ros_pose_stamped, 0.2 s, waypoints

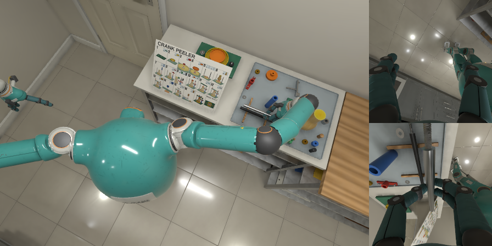R 127 -679 167, 17 27 -95, -86 51 -1, 9, tips 0 -13 145, 12 12 146, -12 13 146. L 232 430 278, 0 0 -100, 0 -100 0, 126, tips 0 75 145, 12 -74 147, -12 -74 147. Base. Camera -182 -224 1131, 30 -3 -95, -9 -100 0
right_pose: {position: {x: 0.1274, y: -0.6788, z: 0.1672}, orientation: {x: -0.488, y: 0.858, z: 0.077, w: 0.142}}
right_gripper: {position: 0.0086}
right_thumb: {thumb_x: 0.0000, thumb_y: -0.0131, thumb_z: 0.1446}
right_index: {index_x: 0.0115, index_y: 0.0121, index_z: 0.1458}
right_middle: {middle_x: -0.0115, middle_y: 0.0130, middle_z: 0.1461}
left_pose: {position: {x: 0.2318, y: 0.4302, z: 0.2776}, orientation: {x: 1.000, y: 0.000, z: -0.001, w: 0.000}}
left_gripper: {position: 0.1261}
left_thumb: {thumb_x: 0.0000, thumb_y: 0.0751, thumb_z: 0.1454}
left_index: {index_x: 0.0115, index_y: -0.0740, index_z: 0.1466}
left_middle: {middle_x: -0.0115, middle_y: -0.0740, middle_z: 0.1466}
base: {forward: 0.0000, left: 0.0000, turn_left: 0.000}

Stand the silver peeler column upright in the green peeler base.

right_pose: {position: {x: 0.1277, y: -0.6787, z: 0.1948}, orientation: {x: -0.489, y: 0.857, z: 0.078, w: 0.144}}
right_gripper: {position: 0.0000}
right_thumb: {thumb_x: 0.0000, thumb_y: 0.0123, thumb_z: 0.1306}
right_index: {index_x: 0.0115, index_y: -0.0062, index_z: 0.1374}
right_middle: {middle_x: -0.0115, middle_y: -0.0069, middle_z: 0.1367}
base: {forward: 0.0000, left: -0.0001, turn_left: 0.000}
